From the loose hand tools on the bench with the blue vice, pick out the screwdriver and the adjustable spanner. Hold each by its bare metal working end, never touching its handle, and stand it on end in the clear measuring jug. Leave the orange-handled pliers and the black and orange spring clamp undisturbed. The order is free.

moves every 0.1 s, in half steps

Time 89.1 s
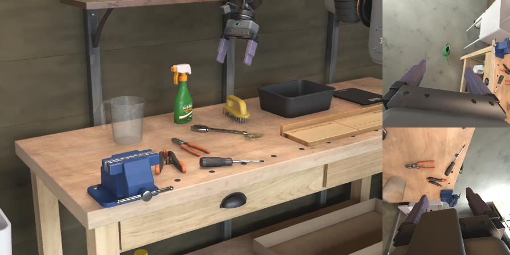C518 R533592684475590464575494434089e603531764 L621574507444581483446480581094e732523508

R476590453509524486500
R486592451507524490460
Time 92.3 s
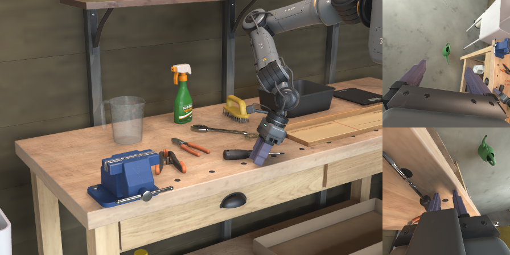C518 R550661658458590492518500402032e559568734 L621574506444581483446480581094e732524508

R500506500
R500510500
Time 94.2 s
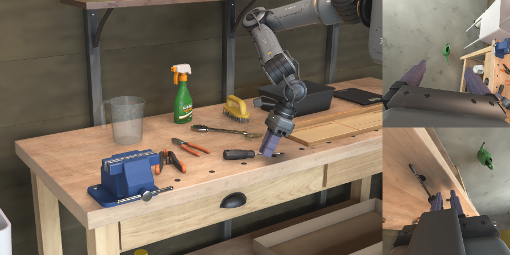C518 R559656662462592493518500402029e560567735 L621574506444581483446480581094e732524508

R554474546503500488500
R548490556502502486500
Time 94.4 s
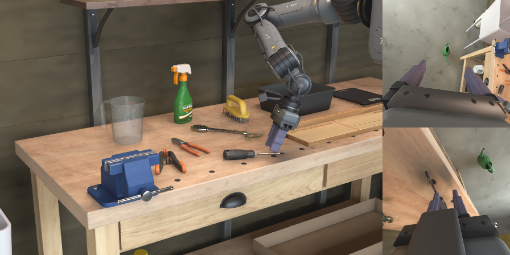C518 R565653668467594494518500402032e562563738 L621574506444581483446480581094e732524508

R540510555502502487500
R523528535502500492500
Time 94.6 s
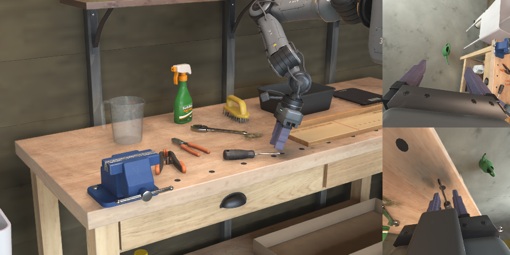C518 R569655674471595495517500402032e566558744 L621574507444581483446480581094e732524508

R509538513
R501534503
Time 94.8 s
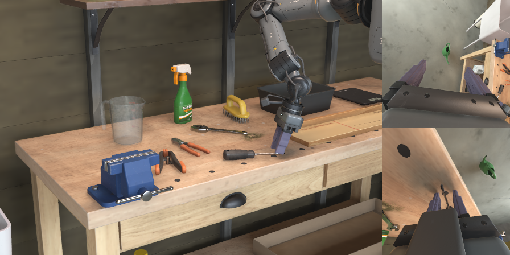C518 R569659674471596495518500402032e567558746 L621574506444581483446480581094e732524508

R500524504
hold
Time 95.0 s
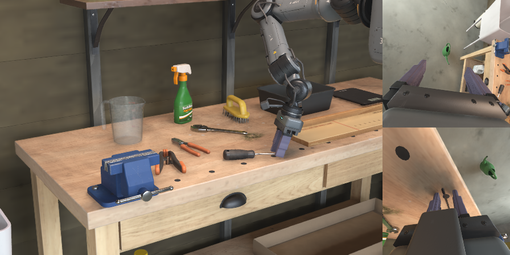C518 R569662675471596495518500402032e568558746 L621574507444581483446480581094e732524508

hold
hold
hold
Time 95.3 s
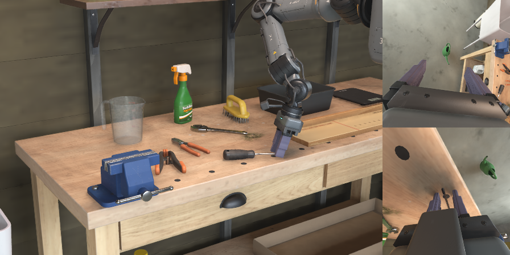C518 R569661675471596495518500402032e568558746 L621574506444581483446480581094e732524508

R500500500500500500468
hold
hold
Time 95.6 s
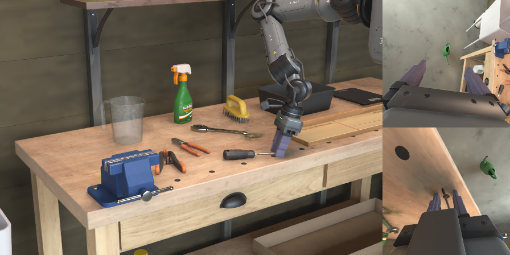C518 R569661675471596495518500402032e568558746 L621574506444581483446480581094e732524508

hold
hold
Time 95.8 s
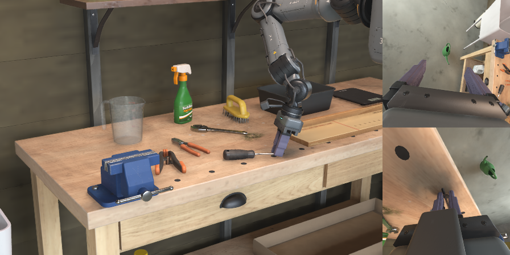C518 R569661675471596495518500402008e568558746 L621574506444581483446480581094e732524508

hold
hold
hold
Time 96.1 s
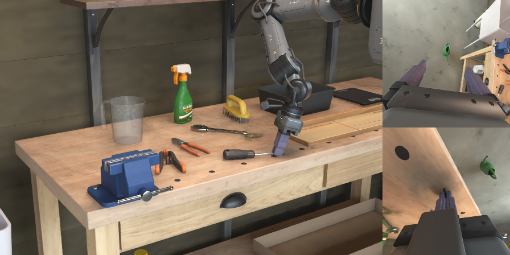C518 R569661675471596495518500402005e568558746 L621574506444581483446480581094e732524508

R498496499499504502500
R496490498496508503500
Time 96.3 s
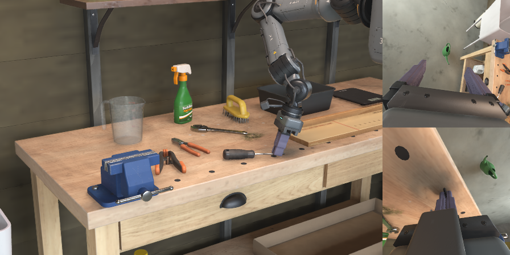C518 R569661675471596495516500401005e568558746 L621574506444581483446480581094e732524508

R489482499494514504500
R481476502491520505500
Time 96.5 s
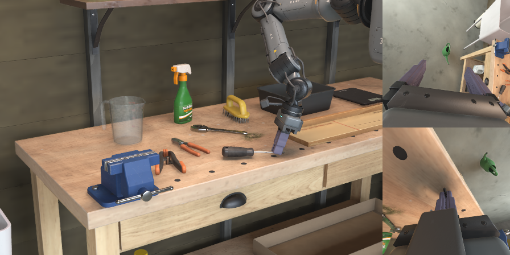C518 R568660675470595494513498401005e569557747 L621574506444581483446480581094e732524508

R467470504488526506500
R455466505488532507500
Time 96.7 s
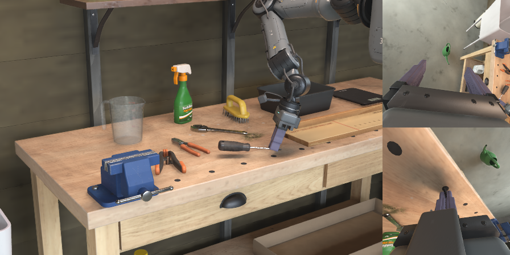C518 R565656675467594493502494400005e570554748 L621574506444581483446480581094e732524508

R445464505485534508500
R437464506483532507500
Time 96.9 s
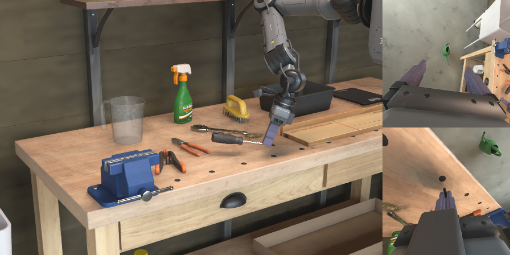C518 R559652675464593493489488401005e571551750 L621574506444581483446480581094e732524508

R434462508483532507500
R431462509483532507500
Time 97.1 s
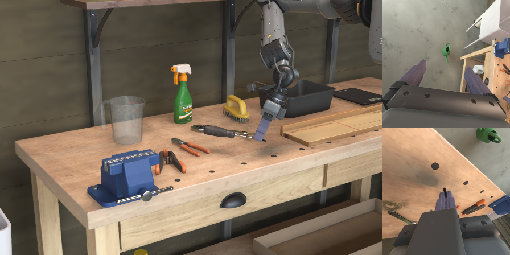C518 R552648677461592491477481404005e573547751 L621574507444581483446480581094e732524508

R429464508481530507500
R429464508481530507500
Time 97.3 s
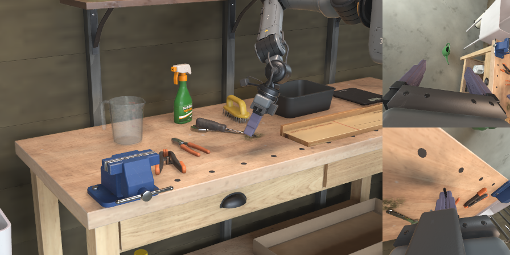C518 R544644677458590490467474409005e575544753 L621574506444581483446480581094e732524508

R429462510481530507500
R426460511481530507500
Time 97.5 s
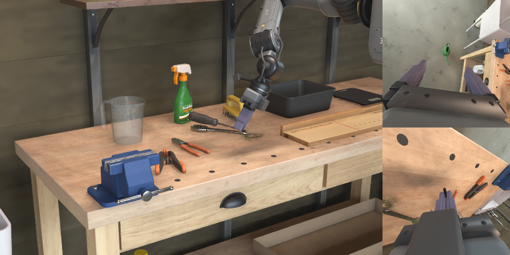C518 R536640678454588488457467416005e576541754 L621574506444581483446480581094e732524508

R427460509479530508500
R429460510479530508500
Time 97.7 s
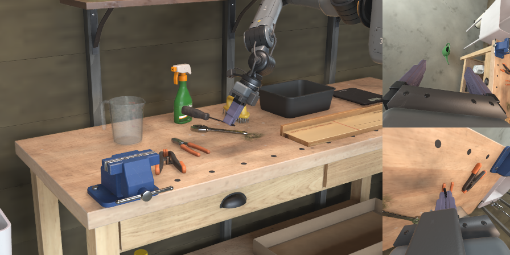C518 R528636680451586487448459425005e578539755 L621574506444581483446480581094e732524508

R430460511478528505500
R430458511478528505500
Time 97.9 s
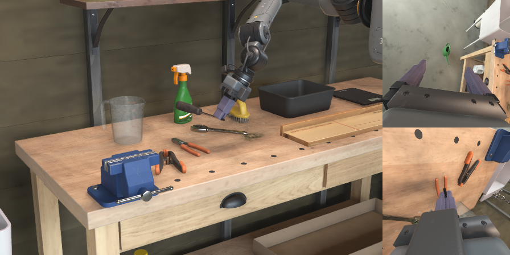C518 R522633680448584486443454432005e579538755 L621574506444581483446480581094e732524508

R430458511477528507500e508498506
R432458512477526507500e510502507
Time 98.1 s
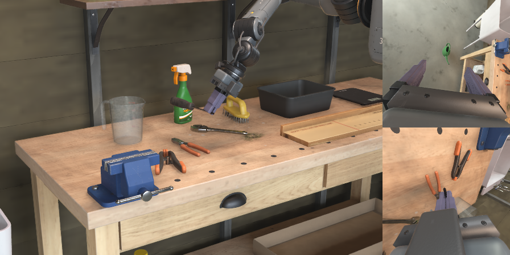C518 R512627682445582483436446446005e580537756 L621574506444581483446480581094e732524508

R435456511475526506500
R435456511476526504500
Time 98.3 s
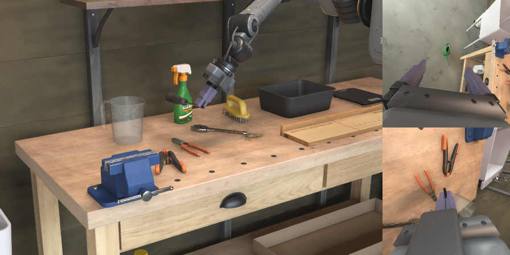C518 R505622683441579481432440458005e581537757 L621574506444581483446480581094e732524508

R437456512474526503500
R439454511473524505500
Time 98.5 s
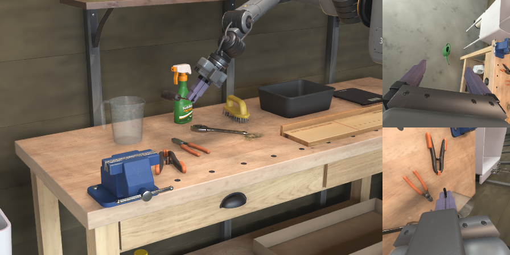C518 R498617684439576480429436472005e581537757 L621574506444581483446480581094e732524508

R441454512473524505500
R443454513473524505500
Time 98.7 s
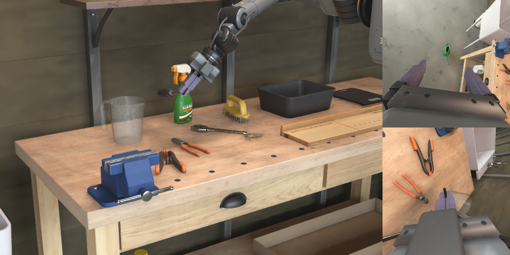C518 R491612686436573478428432485005e582537757 L621574507444581483446480581094e732524508

R446454512471524504500
R446456512471522504500
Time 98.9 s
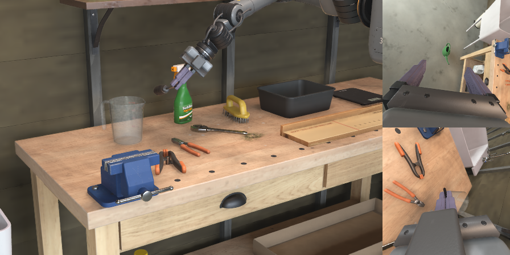C518 R485607687433570476428430500005e582537757 L621574506444581483446480581094e732524508

R447456513471522504500
R448456511471520504500
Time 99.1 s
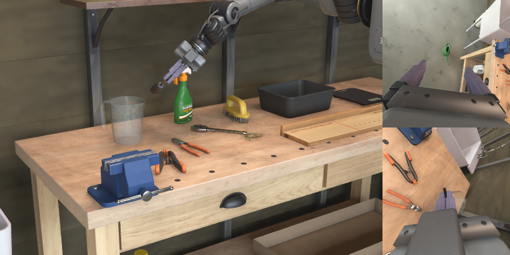C518 R479603688430566474430430513005e581537757 L621574506444581483446480581094e732524508

R450456512470520503500
R453458511470520503500
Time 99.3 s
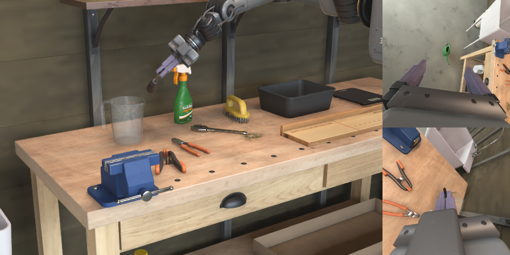C518 R474598689427562472432432527005e581537756 L621574506444581483446480581094e732524508

R455460512470518503500
R455462512468518502500
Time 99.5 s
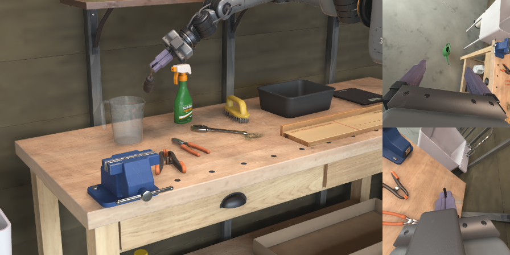C518 R469593691424558470435435540005e580538756 L621574506444581483446480581094e732524508

R455464512468516502500
R453466511468516502500
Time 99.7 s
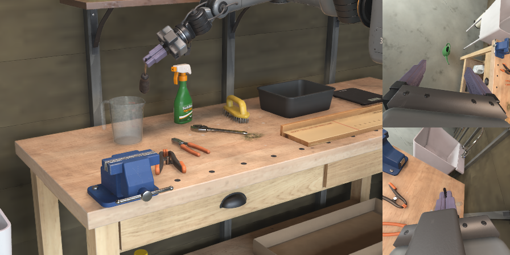C518 R465590692423555468437439549005e580538756 L621574506444581483446480581094e732524508

R453470511468516502500
R453472511468514502500
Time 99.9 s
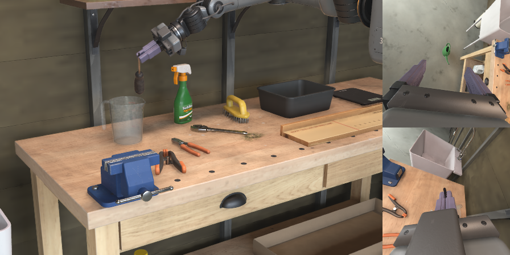C518 R458586693420549466442448562005e578539755 L621574506444581483446480581094e732524508

R457478511471512501500
R464484510476510500500
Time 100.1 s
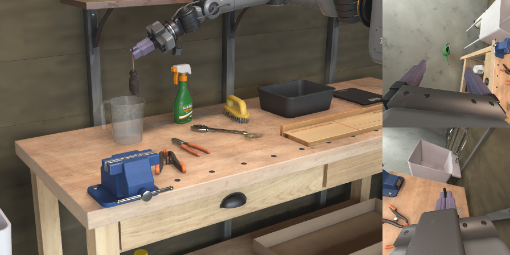C518 R454584694418545464444454569005e577540754 L621574506444581483446480581094e732524508

R475492506484506501500
R483494503490504502500
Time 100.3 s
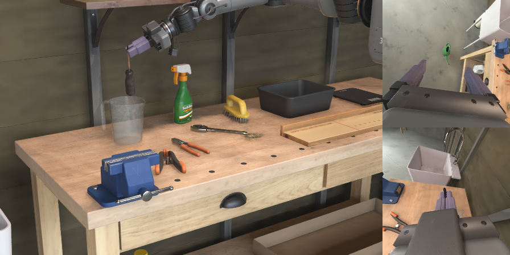C518 R451582695417543463447460574005e575541753 L621574506444581483446480581094e732524508

R492498503496502500500
hold
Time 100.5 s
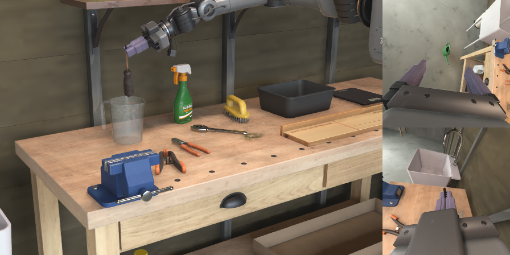C518 R449582695417541463448462576005e575541753 L621574506444581483446480581094e732524508

hold
hold
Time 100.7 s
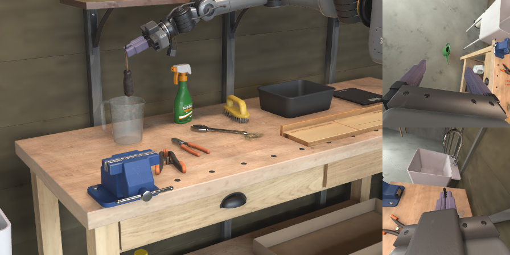C518 R449582695417541463448462576005e575541753 L621574506444581483446480581094e732524508

R499510502498502499500
R495520506495502497500
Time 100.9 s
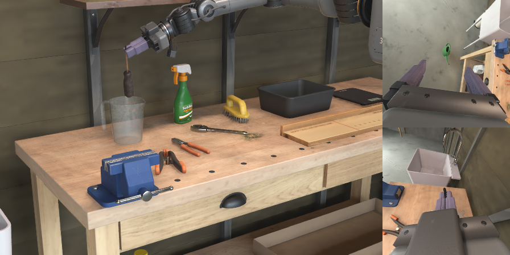C518 R449583695417541463448463577005e575541753 L621574506444581483446480581094e732524508

R492538507493504497500
R488554506492506498500
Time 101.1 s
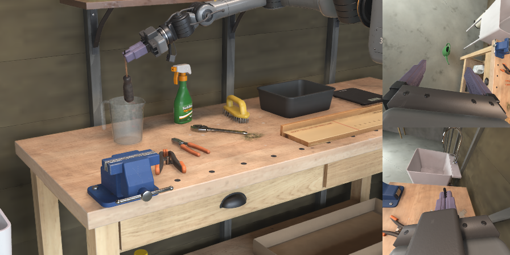C518 R448588696417541463449467579005e574542752 L621574507444581483446480581094e732524508

R489568504492508498500
R488574506492508498500
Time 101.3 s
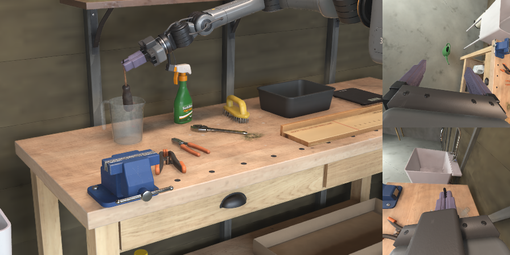C518 R447594696416541464450469581005e572544751 L621574506444581483446480581094e732524508

R489578504490506497500
R490576502490506497500
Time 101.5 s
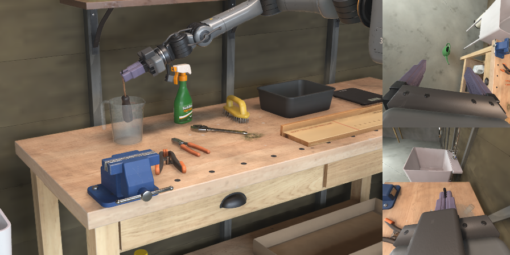C518 R445605697415540465452473584005e569547749 L621574506444581483446480581094e732524508

R492570503492506498500
R494560504495506497500
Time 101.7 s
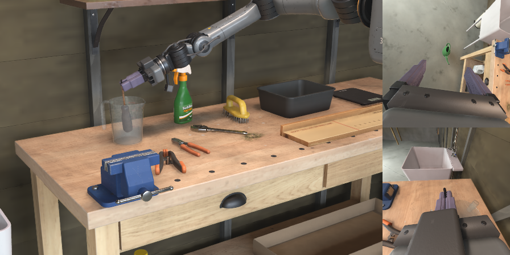C518 R444612697415540465454476585005e567550747 L621574506444581483446480581094e732524508

R496546505496504498500
R497532505
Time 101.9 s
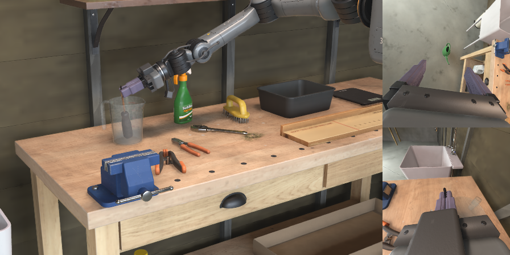C518 R444617697415539466455478586005e566552745 L621574506444581483446480581094e732524508

R498522504498502499500
R499514502
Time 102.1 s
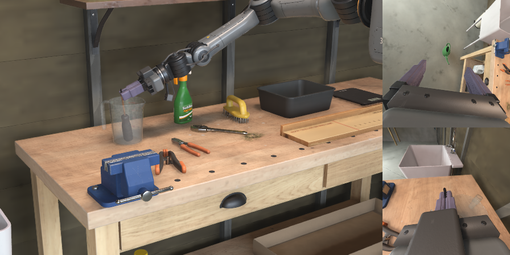C518 R444619698415539466455478587005e565553744 L621574506444581483446480581094e732524508

hold
R500504500
hold
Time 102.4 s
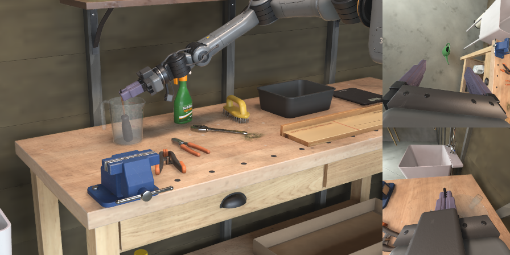C518 R444619698415540466456478587005e565554744 L621574506444581483446480581094e732524508

hold
R502504501500500500521
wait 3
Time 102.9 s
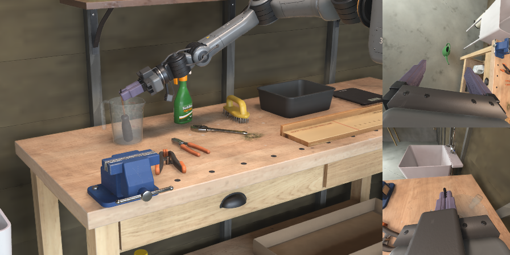C518 R444619698415539466456479587005e565554744 L621574506444581483446480581094e732524508

hold
R501502498
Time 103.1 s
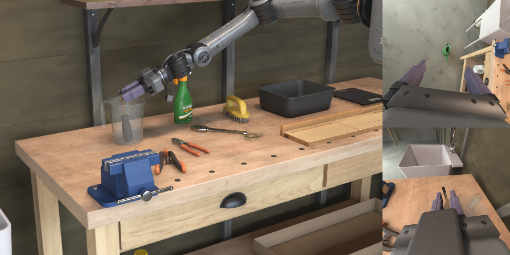C518 R444620698415540466456478587026e565554744 L621574506444581483446480581094e732524508

hold
hold
hold
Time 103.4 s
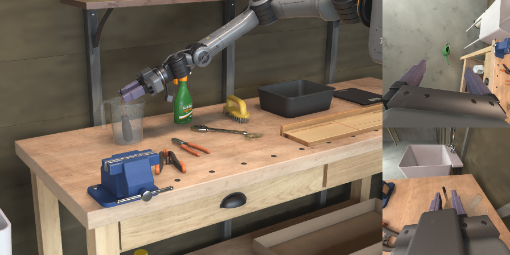C518 R444620698415540466456478587026e565554744 L621574506444581483446480581094e732524508

R507492503
R519484507498500499500
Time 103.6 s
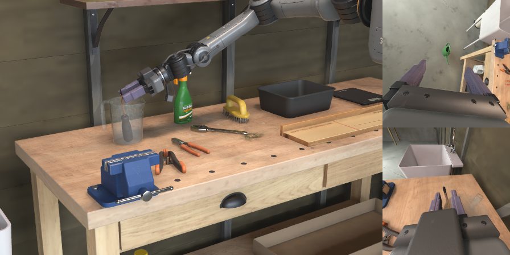C518 R444619698415540466456478587026e565553745 L621574506444581483446480581094e732524508

R537476515497502492500
R551474524496504485500
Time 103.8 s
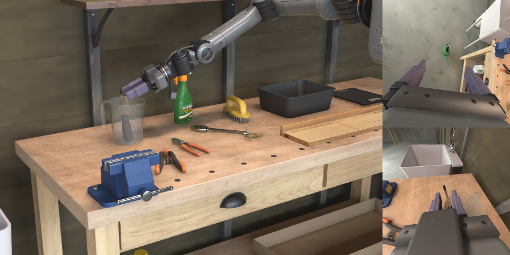C518 R447617699415540466456480587026e568550748 L621574506444581483446480581094e732524508

R552484531493508477500
R549500532491512472540
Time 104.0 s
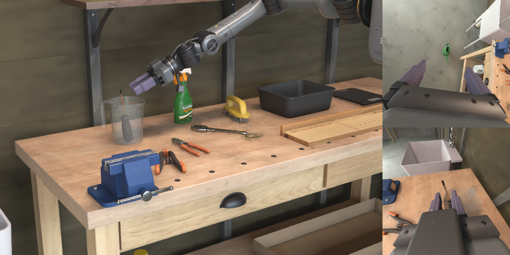C518 R454615703418548468457486589026e573545751 L621574507444581483446480581094e732524508

R541514531491514469540
R534522532491514467540
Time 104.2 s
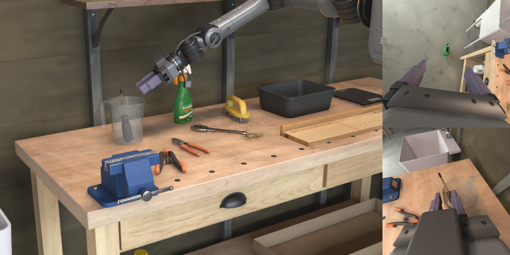C518 R458615706421554470460492591026e575542753 L621574506444581483446480581094e732524508

R532526531491516467540
R532528531493518468540
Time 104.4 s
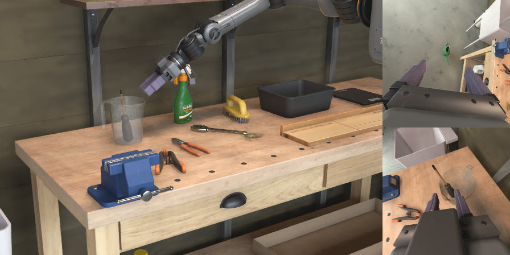C518 R462619710428564473466502594047e576541754 L621574506444581483446480581094e732524508

R535534530493518468531
R535534530495518469500
